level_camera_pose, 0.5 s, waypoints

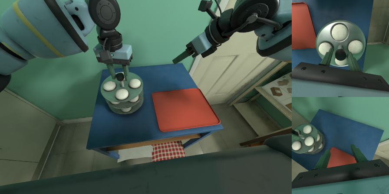R 145 216 373, -43 80 43, 70 -1 72, 66. L -105 266 310, 0 100 -1, -99 0 16, 44. Base. Camera 1249, 0 79 61, 100 0 0
R536554343457580543570499572066 L474566328500600499401500516044 B500500500

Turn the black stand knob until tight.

R536554343457580542570499571066 L474566328500600500440500420044
